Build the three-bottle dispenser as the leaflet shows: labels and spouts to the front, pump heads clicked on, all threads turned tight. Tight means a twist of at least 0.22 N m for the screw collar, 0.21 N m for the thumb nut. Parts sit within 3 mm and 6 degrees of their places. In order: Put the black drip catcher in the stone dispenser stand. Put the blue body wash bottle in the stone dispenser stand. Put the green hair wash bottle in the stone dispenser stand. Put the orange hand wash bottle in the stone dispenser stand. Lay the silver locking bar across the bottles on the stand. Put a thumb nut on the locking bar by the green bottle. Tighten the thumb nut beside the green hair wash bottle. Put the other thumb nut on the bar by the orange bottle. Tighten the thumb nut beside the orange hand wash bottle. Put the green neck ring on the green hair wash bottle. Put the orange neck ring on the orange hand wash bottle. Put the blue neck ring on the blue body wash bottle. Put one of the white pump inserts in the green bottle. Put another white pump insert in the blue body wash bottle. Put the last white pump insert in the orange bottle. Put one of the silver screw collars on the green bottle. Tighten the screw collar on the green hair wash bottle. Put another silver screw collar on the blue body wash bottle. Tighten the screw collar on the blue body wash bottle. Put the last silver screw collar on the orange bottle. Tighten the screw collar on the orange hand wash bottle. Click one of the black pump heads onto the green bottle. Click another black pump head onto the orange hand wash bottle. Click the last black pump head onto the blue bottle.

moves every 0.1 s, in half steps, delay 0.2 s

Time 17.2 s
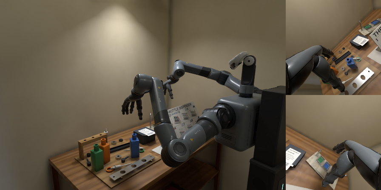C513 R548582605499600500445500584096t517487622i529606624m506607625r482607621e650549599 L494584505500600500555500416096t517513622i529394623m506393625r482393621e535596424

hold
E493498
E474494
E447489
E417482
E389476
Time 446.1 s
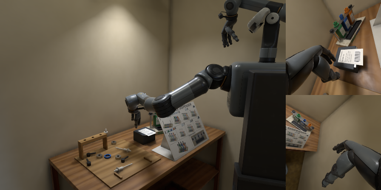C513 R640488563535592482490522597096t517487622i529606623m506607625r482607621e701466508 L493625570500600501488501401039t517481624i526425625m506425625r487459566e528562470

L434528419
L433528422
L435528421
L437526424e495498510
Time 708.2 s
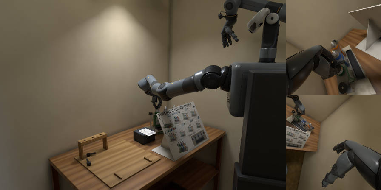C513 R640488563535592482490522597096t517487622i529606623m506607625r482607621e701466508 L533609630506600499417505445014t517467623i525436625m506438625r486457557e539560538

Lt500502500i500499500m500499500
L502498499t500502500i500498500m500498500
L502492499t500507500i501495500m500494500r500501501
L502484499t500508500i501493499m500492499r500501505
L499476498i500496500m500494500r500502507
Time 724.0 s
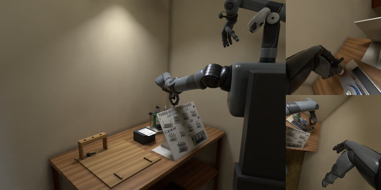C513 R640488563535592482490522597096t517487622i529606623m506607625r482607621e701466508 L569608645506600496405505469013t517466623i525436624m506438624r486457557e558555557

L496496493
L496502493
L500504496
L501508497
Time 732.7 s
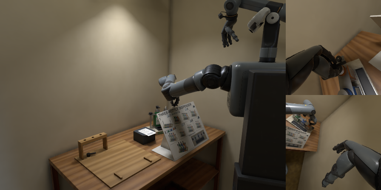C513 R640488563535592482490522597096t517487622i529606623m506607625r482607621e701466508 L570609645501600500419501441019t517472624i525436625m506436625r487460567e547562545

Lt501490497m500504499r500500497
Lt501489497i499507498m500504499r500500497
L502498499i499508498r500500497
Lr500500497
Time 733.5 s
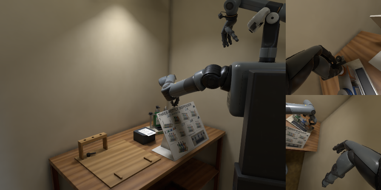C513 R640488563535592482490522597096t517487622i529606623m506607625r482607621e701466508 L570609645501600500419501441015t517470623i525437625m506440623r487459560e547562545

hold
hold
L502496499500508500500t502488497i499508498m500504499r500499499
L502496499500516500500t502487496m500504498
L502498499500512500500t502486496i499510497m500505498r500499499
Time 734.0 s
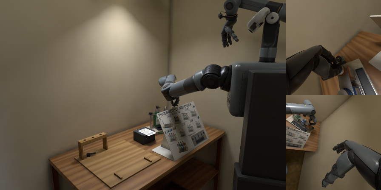C513 R640488563535592482490522597096t517487622i529606623m506607625r482607621e701466508 L570609645501600500419501441016t517470623i525437625m506439624r487458557e547562545

hold
hold
Lt501490498i499507498m500503499
Lt500496499i500503499m500501499
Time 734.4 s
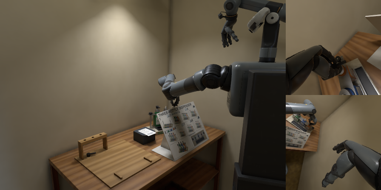C513 R640488563535592482490522597096t517487622i529606623m506607625r482607621e701466508 L570609645501600500415501448015t517470623i525437625m506440623r486457556e548561547

Lt500501500i500499500m500499500
Lt500501500
Lt500501500i500498500m500498500
Lt500502500i500498500m500497500
Lt500505500i501493500m500492500r500501502
Lt500507500i501493500m500492501r500501505
Lt500504500m500494501r500502506
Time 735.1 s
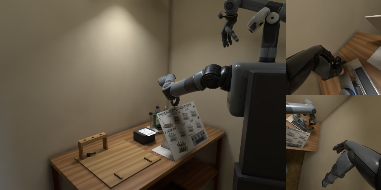C513 R640488563535592482490522597096t517487622i529606623m506607625r482607621e701466508 L571609645501600500415501448020t517473623i525435625m506438623r486457556e548561547

Lm500497501r500502506
L500498500r500501505
L500490500i500501500m500499500
L500482500r500500502
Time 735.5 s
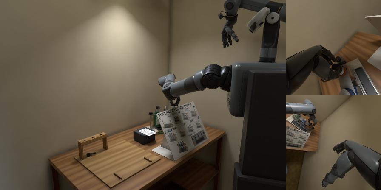C513 R640488563535592482490522597096t517487622i529606623m506607625r482607621e701466508 L571609645501600500415501448033t517478623i526428625m506430624r487460563e548561547

L500476500
L502474499r500500501
L502476499
L499482498
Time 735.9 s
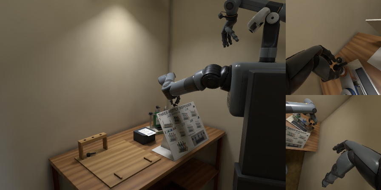C513 R640488563535592482490522597096t517487622i529606623m506607625r482607621e701466508 L570605645501600500415501448033t517478623i526429625m506429625r487460566e548560547

hold
L500498500
hold
hold
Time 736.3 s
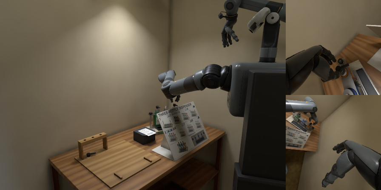C513 R640488563535592482490522597096t517487622i529606623m506607625r482607621e701466508 L570602645501600500415501448033t517478623i526429625m506429625r487460567e547559547

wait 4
R500502500
R500508500e500510500 Le497502502
R502516499e500518500 Le494508502
R502524499e499526498 L500498500e495514503
R500528500e499530498 Le497518502
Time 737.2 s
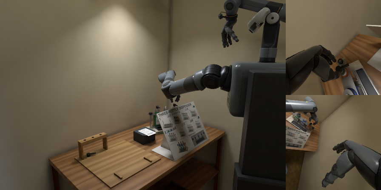C513 R640489563535592482490522597096t517487622i529606623m506607625r482607621e701466508 L571602645501600500415501448033t517478623i526429625m506429625r487460567e547559547

R500532500e498536501 Le497522502
R500536500e500538500 Le498524504
R500536500e500538500 Le498524504
R502534499e500536500 L500498500e498520504
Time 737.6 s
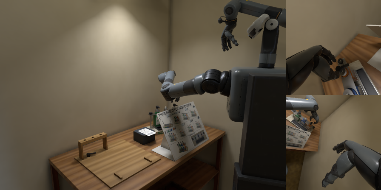C513 R640495563535592482490522597096t517487622i529606623m506607625r482607621e701473508 L570602645501600500415501448033t517478623i526429625m506429625r487460567e546563547

R502532499e500532500 Le498518504
R500524500e499524498 L500500500e499516503
R499516498e499518498 L500500500e499512503
R499510498
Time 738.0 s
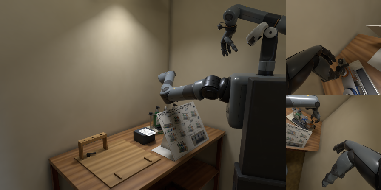C513 R640503563535592482490522597096t517487622i529606623m506607625r482607621e701481508 L571602645501600500415501448033t517478623i526429625m506429625r487460567e545568548

hold
hold
hold
Li500499500
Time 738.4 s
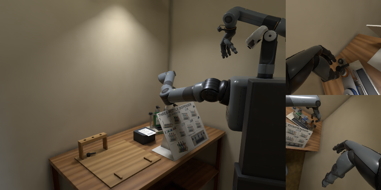C513 R640506563535592482490522597096t517487622i529606623m506607625r482607621e701483508 L571602645501600500415501448033t517478623i526429625m506429625r487460567e545570549

Lt515495501i501488500m500495501r500500501
R502500499 Lt540475493i503466496m500477504r500501515
Lt550454477i506446485m500444496r499474546
Lt535441461i506446474m500431479r494423545
Lt500441457i504468480m500448474r492404515
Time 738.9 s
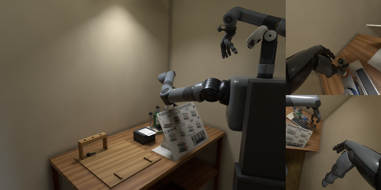C513 R640506563535592482490522597096t517487622i529606623m506607625r482607621e701483508 L570602645501600500415501448040t547465622i528405624m506413628r487461577e545570549

Lt487462472m500475481r493428486
Lt491486491i501494493m500496496r497469483
Lt495499502i500499500m500510509r499491493
Lt495507510i499507507m500553523r502521513
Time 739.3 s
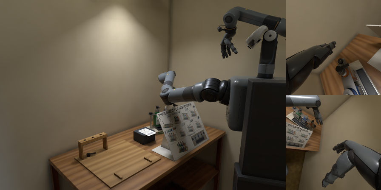C513 R640506563535592482490522597096t517487622i529606623m506607625r482607621e701483508 L571602645501600500415501448028t563400575i533362601m506350604r479364605e545570549

Lt488514514i497521517m500596498r507576513
Lt480518514i497525517m500592456r508598474
Lt481515509i498517510m500552442r505570441
Lt487510504i499509505r501525448
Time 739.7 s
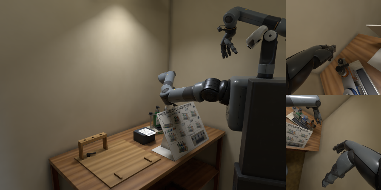C513 R640506563535592482490522597096t517487622i529606623m506607625r482607621e701483508 L571602645501600500415501448000t554409588i531374612m506431618r484415620e545570549

Lt495505503i499506503
Lt497502501m500499494r500500494
L499494498i500502501r500500498
L492470491501492497500t498501501
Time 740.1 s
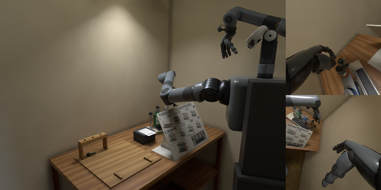C513 R640506563535592482490522597096t517487622i529606623m506607625r482607621e701483508 L570602645501600500415501448000t537422595i530389620m506461568r487463561e545570549

L481448479502484496500t499500500
L458456453504478495500
L437476429504476495500t500500499
L428496418504474495500
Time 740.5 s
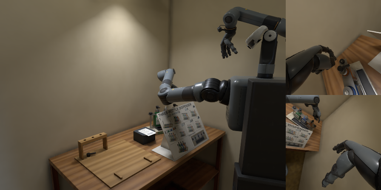C513 R641506563535592482490523597096t517487622i529606623m506607625r482607621e701483508 L568595642502600502419503441000t535423595i530390621m506459565r487463559e541568545

L427510416504474495500
L431520419503476493500
L432524420502476496500
L432526420502474496500
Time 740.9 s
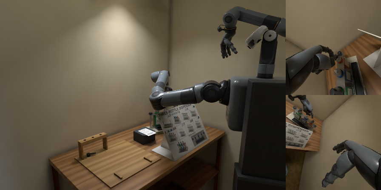C513 R640506563535592482490522597096t517487622i529606623m506607625r482607621e701483508 L552594624505600506432508427000t535423594i530390621m506460565r487463559e527569523

L431528419502474496500
L428530418502476496500
L428530418505474497500
L428530418505474497500
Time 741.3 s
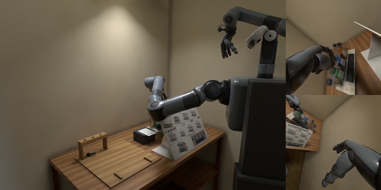C513 R641506563535592482490523597096t517487622i529606623m506607625r482607621e701483508 L538599607507599510447512416000t535423594i530390621m506460565r487463559e524578501

L431530419503474498500
L433530419503474498500
L432530420503476498500
L434530419503476498500
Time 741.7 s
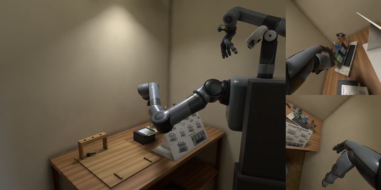C513 R640506563535592482490522597096t517487622i529606623m506607625r482607621e701483508 L522605589506598516466517408000t535423594i530390621m506460565r487463559e529585480

L434530419504476500500
L435530421504476500500
L435528421506474498500
L435528421506474498500
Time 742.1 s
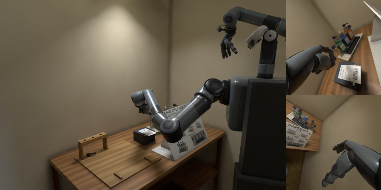C513 R640506563535592482490522597096t517487622i529606623m506607625r482607621e701483508 L507611572504598521484522404000t535423594i530390621m506460565r487463559e537590464

L435528421504476500500
L433528422504476500500
L436528422506476501500
L435530421506474501500
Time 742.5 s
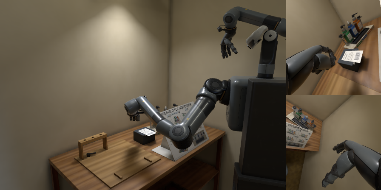C513 R640506563535592482490522597096t517487622i529606623m506607625r482607621e701483508 L491617554500596526503526404000t535423594i530390621m506460565r487463559e546593454

L435528421506474501500
L435528421504474502500
L436528422504476502500
L435528421506474501500
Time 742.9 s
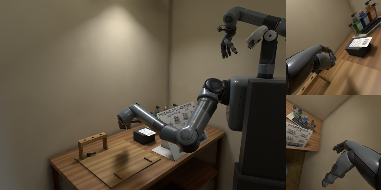C513 R640506563535592482490522597096t517487622i529606623m506607625r482607621e701483508 L476623537494595530521531407000t535423594i530390621m506460565r487463559e553594449

L436530422506474501500
L437532424504476502500
L437536424505474504500
L438540426505474504500
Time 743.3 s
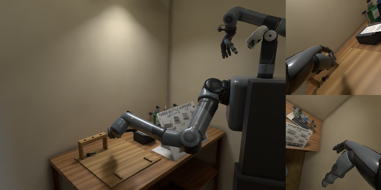C513 R640506563535592482490522597096t517487622i529606623m506607625r482607621e701483508 L461629520487594532538535414000t535423594i530390621m506460565r487463559e556595448

L439548428503474505500
L446556435503474505500
L453568449505476504500
L457570485502482503500
